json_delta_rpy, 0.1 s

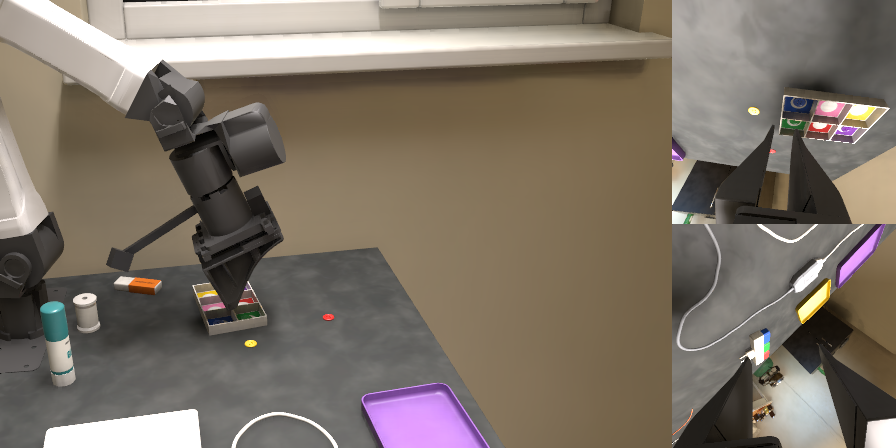R 309 -341 135, 68 35 -64, 9 83 55, 75. L 314 261 47, 36 4 -93, -11 99 0, 22. Camera 326 -575 516, 13 90 -41, 99 -14 1

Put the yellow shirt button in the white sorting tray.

{"left": {"position": {"x": 6.3, "y": -7.4, "z": 0.5}, "rotation": {"roll": -0.2, "pitch": 0.1, "yaw": -3.3}, "grip": 0.34}}
